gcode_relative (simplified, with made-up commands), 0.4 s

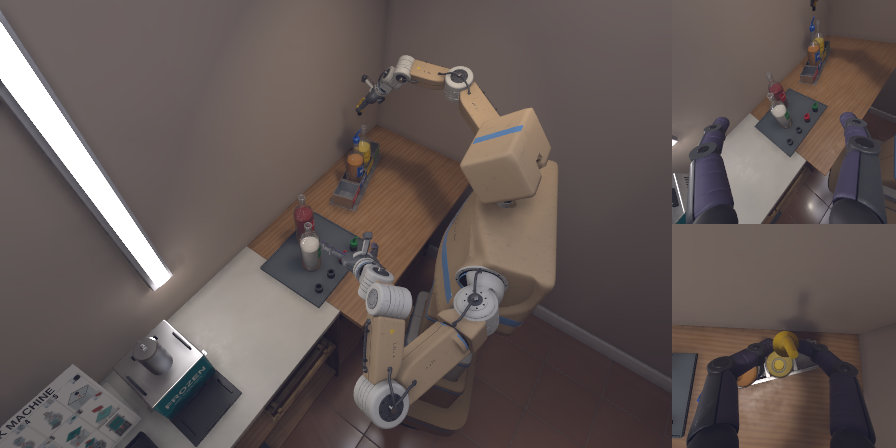R 572 -606 359, 56 -17 -81, -29 -96 0, 22, tips 0 -18 145, 0 21 146. L 370 161 487, 48 -70 -53, -87 -43 -23, 126, tips 0 75 146, 0 -74 147. Base. Camera 196 755 1397, 20 -57 -80, -94 -34 0

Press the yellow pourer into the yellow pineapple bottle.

T1 G91 G1 X-23.5 Y14.8 Z-14.6 A0.0 B0.0 C0.0 S6.7
T2 G91 G1 X-1.0 Y-0.6 Z0.4
